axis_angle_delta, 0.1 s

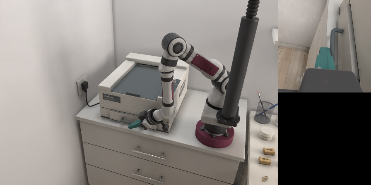R 369 112 34, 75 -16 -65, 0 -97 24, 0. Camera -5 981 779, 31 -80 -51, -93 -36 0

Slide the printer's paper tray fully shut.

position: -0.1 0.4 0.2; rotation: -0.43 -0.12 -0.90 0.1
